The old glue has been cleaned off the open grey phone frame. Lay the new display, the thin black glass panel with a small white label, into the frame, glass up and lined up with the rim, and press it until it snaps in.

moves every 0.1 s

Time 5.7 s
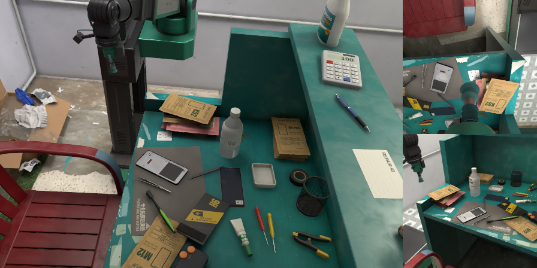C544 R441661486506600495491505599040e445621511

hold
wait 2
R500501500e500500500
hold
Re501499500
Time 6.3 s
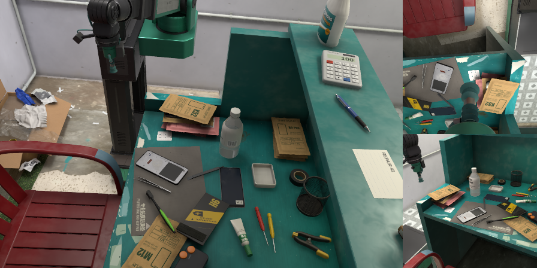C544 R441662486506600495491505599040e445621511

Re501499500
Re500497501
Re501499500
Re501498500
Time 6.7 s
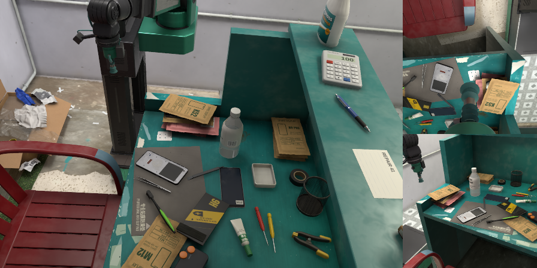C544 R441662486506600496491505599040e445620511

Re500497501
Re500497501
Re500497501
Re500497500
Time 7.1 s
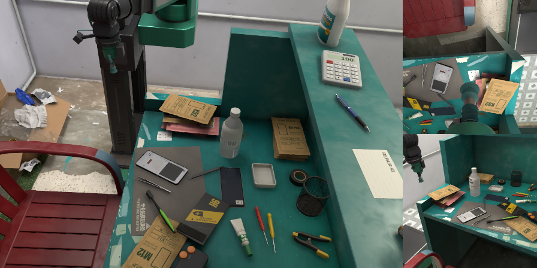C544 R441662486506600495491505599040e445619512

Re500497501
Re500497501
Re500497501
Re500496501
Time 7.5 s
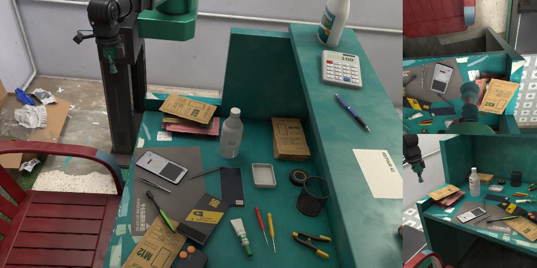C544 R441662486506600496491505599040e445617512

Re500496501
Re500496501
Re500496500
Re500496500
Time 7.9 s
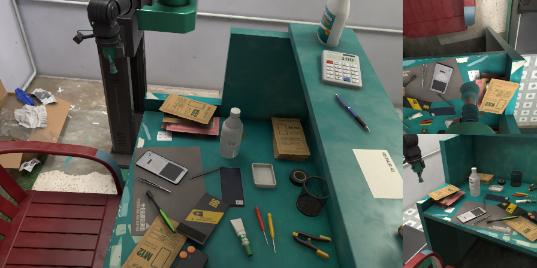C544 R441662486506600496491505599040e445616512

Re500497500
R500499500
Re500498500
Re500498500
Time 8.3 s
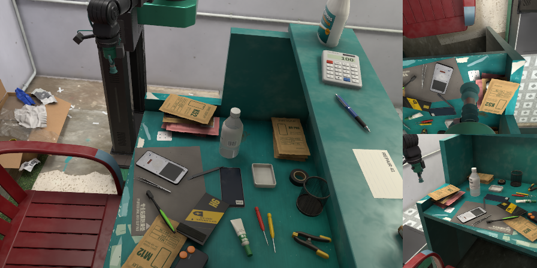C544 R441662486506600495491505599040e445615512

hold
Re500499500
hold
hold
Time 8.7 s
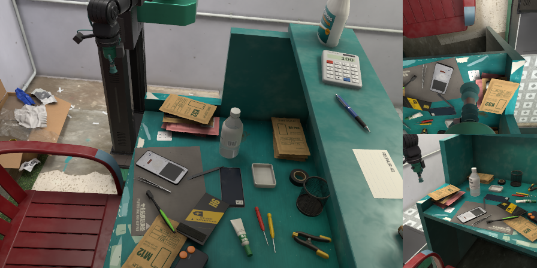C544 R440662486506600495491505599040e445614512

hold
hold
R510503495500495500500
R520508489499488500500
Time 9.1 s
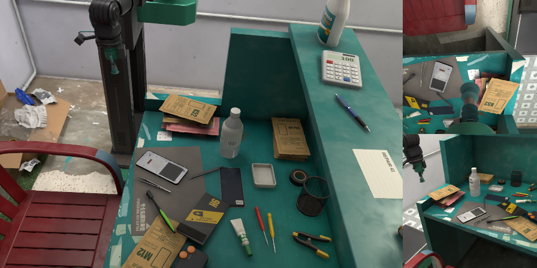C544 R443662485506600496486505599040e446615511

R532514481497479500500
R540518477495471500500
R545520474494463500500
R546521474493458500500
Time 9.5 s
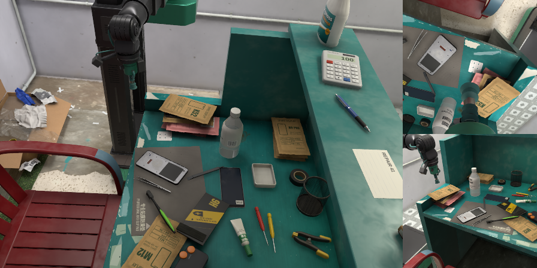C544 R457669476508599492452510587040e458621504

R544520474492456500500
R542519476491455501500
R540518477490455502500
R538517478489456502500
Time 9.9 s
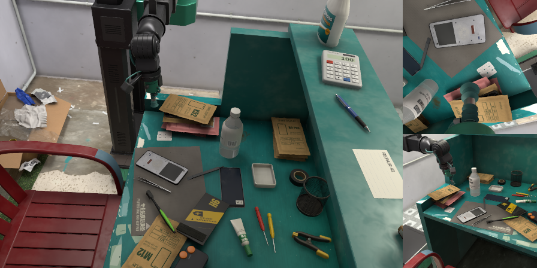C544 R476678464513598486407517532040e470628497

R537517478489455502500
R537516478488455503500
R537517478487456504500
R537517479487456505500
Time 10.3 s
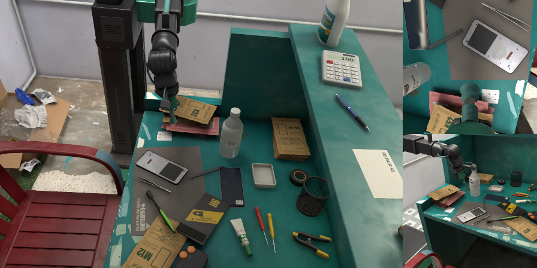C544 R491685455519596479406511468040e481635490

R536517479487457506500
R537519478486457507500
R539520478485457507500
R541522478484457508500
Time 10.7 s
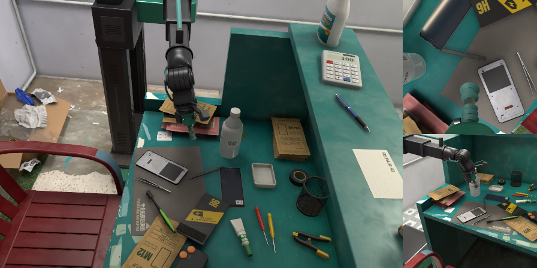C544 R505692446523594474436494423040e492643483

R543523478484458508500
R545525477484460509500
R543525478486465508500
R540523480488470508500
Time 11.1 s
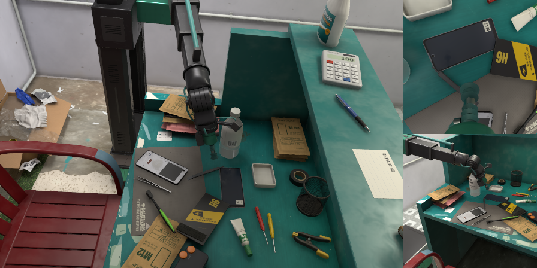C544 R525704435528591468494469405040e505653476

R532519485492479506500
R522513489495487504500
R512506494498493502500
R504502498
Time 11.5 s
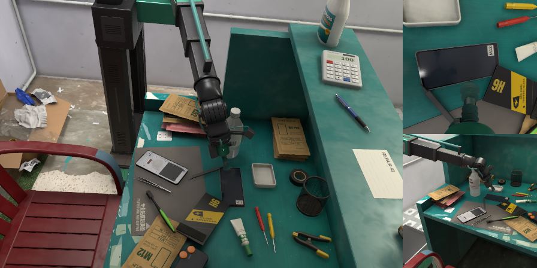C544 R533708431528590468512463408040e514659471

hold
hold
R505507496504501504500
R509514492509501508500
R512519490513500511500
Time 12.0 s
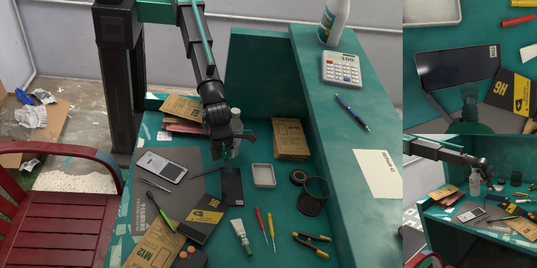C544 R534711430524593473513469406040e518660466

R510518491514500512500
R507517493514501513500
R506518495513501513460
R505521496511500510500
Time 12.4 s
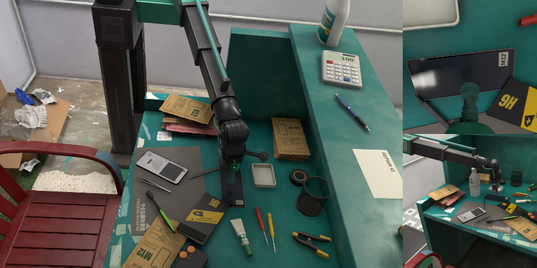C544 R538719426507599492516491402040e528665454

R503523497508500507500
R501519499504500504500
R501513500
R501506501
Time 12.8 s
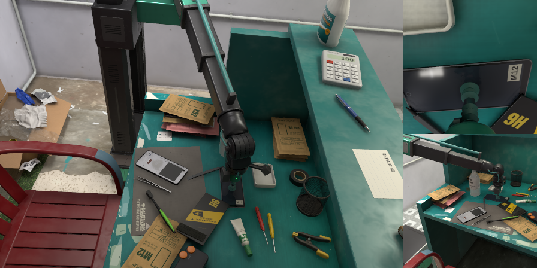C544 R539727426500600500516500401000e532671449

hold
R501501500
R503499500501500498500
R508497500501500495500
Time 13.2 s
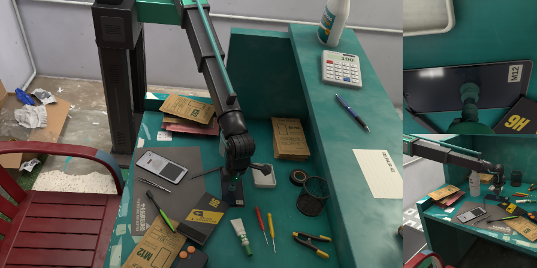C544 R539726426501600500516500401000e532671449

R512496500500500493500
R513496501500500492500
R513496501500500492500
R510490500
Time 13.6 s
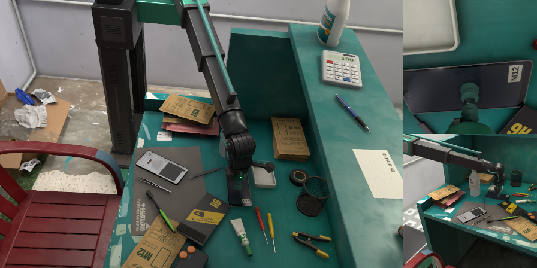C544 R544725426511599500516498401000e532670449

R506483500
R503475500
R500474501
R500482500
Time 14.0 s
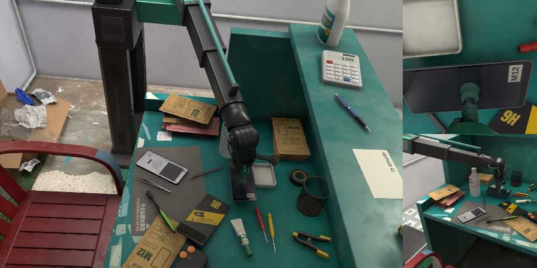C544 R546716426513599500516498401000e533663449

R500493500
hold
hold
R487496503501507500500
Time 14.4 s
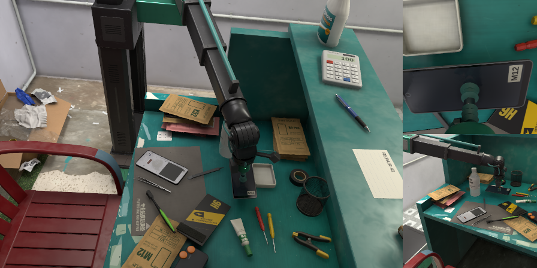C544 R546715426513599500516498401000e533661449

R474492506502515501500
R463490509503525502500
R458491511504533503500
R459494511504536504500
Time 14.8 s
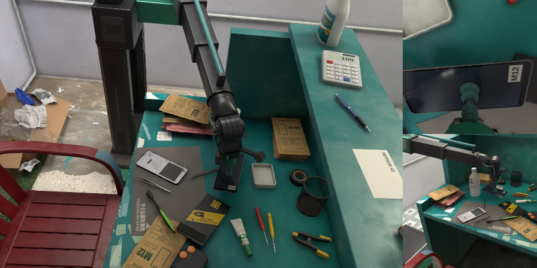C544 R532711430511599500483502401000e522658453

R460496510503538504500
R463498509503538504500
R464499508502538503500
R466500508502538503500
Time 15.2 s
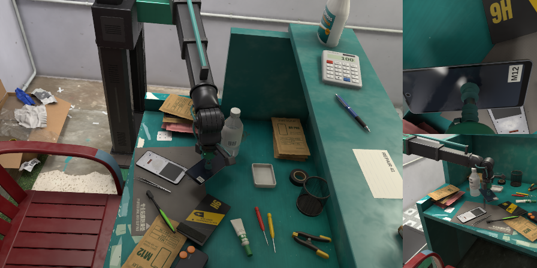C544 R517710434506600500434504425000e510657458

R466501509502538503500
R466503509501538503500
R465503509501538503500
R463504509501538502500
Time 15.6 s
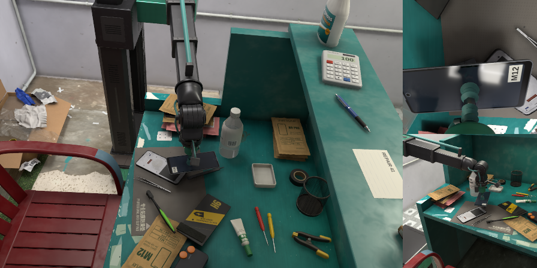C544 R502711438502600500405502470000e499657462

R462504509500537502500
R459505510500537502500
R459505511500534501500
R465506509500526500500
